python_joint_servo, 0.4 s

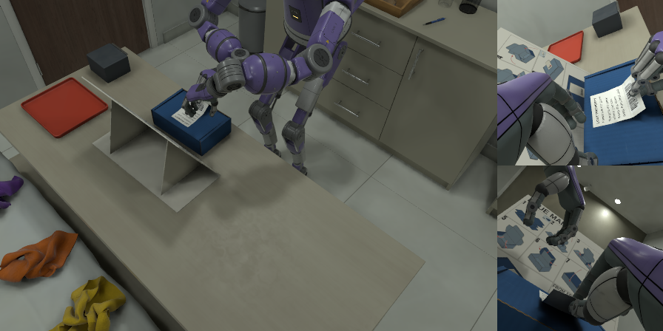R joints 65 23 -78 106 -47 -78 87, 560 3 101, 79 -1 -62, 62 -1 79, 0, tips 15 41 124, 17 51 125, 7 45 63, -10 42 56. L joints 97 23 -48 58 83 -81 -42, 634 97 164, -6 -3 -100, -37 93 0, 40, tips 15 -19 124, 21 -75 125, 4 -75 125, -12 -75 122. Torso joints 417. Base. Camera 1312 852 1121, -49 -41 -77, -66 75 3
right.servo_j([1.138, 0.394, -1.353, 1.848, -0.812, -1.355, 1.524])
right.gripper.move(0.000)
right.move_thumb(0.015, 0.041, 0.124)
right.move_index(0.017, 0.051, 0.125)
right.move_middle(0.007, 0.045, 0.063)
right.move_ring(-0.010, 0.042, 0.056)
left.servo_j([1.690, 0.394, -0.841, 1.008, 1.447, -1.413, -0.733])
left.gripper.move(0.040)
left.move_thumb(0.015, -0.019, 0.124)
left.move_index(0.021, -0.075, 0.125)
left.move_middle(0.004, -0.075, 0.125)
left.move_ring(-0.012, -0.075, 0.122)
torso.move(0.417)
base.move(0.000, 0.000, 0.000)

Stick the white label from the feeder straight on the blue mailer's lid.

right.move_thumb(0.016, 0.050, 0.120)
right.move_index(0.018, 0.041, 0.121)
left.servo_j([1.617, 0.257, -0.891, 1.006, 1.349, -1.288, -0.652])
